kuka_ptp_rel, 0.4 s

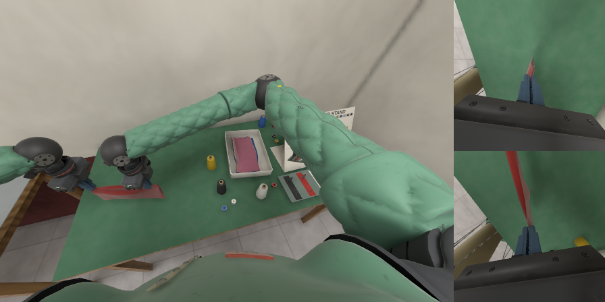R joints 82 2 -98 114 79 -85 30, 453 256 203, 0 1 -100, 99 -11 0, 2. L joints 73 91 -90 134 78 -77 -51, 476 472 203, 0 0 -100, 99 -11 0, 2. Torso joints 791. Base. Head -8 50. Camera 138 -3 745, 63 -9 -77, -14 -99 1

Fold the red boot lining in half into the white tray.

R: PTP_REL {A1 1.52, A2 7.18, A3 2.25, A4 4.19, A5 1.95, A6 -1.35, A7 4.81}
R: GRIP(4.0)
L: PTP_REL {A1 6.73, A2 -10.44, A3 -1.33, A4 -2.44, A5 2.92, A6 -5.38, A7 -0.92}
L: GRIP(4.0)
SET_torso({t1 -1.3})
